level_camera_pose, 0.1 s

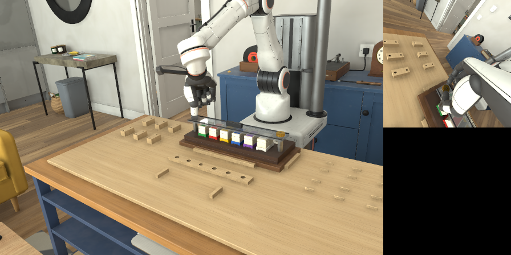R -14 414 1129, 0 100 0, 8 0 100, 13, tips 24 42 154, 25 91 156, 9 62 101, -14 56 89, -31 57 79. Base. Camera 1358, -3 37 93, 100 7 0
R496604532500600500508500600013t500500500i500500500m500500500r500500500l500500500 B500500500

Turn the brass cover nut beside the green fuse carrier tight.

R496603533500600501461499592013t500499500m500500503r500501504l501500502
